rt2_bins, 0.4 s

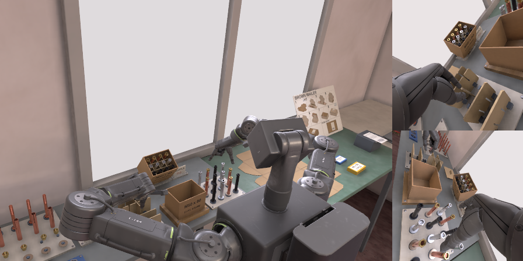R 526 -259 171, 0 0 -100, 71 70 0, 60, tips 13 -11 103, 13 88 104, 5 37 62, -9 34 56, -18 33 50. L 527 123 106, 8 -4 -100, -92 39 -9, 5, tips 13 -27 105, 13 -52 106, 6 -37 62, -8 -34 55, -18 -33 50. Base. Camera -349 621 952, 68 -57 -46, -61 -79 8

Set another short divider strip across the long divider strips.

0 128 128 128 128 128 128 65 128 128 128 128 128 128 128 128 128 128 128 128 128 128 128 116 128 128 128 128 182 241 128 128 128 128 128 128 128 128 128 128 128 128 128 128 128 128 128 128
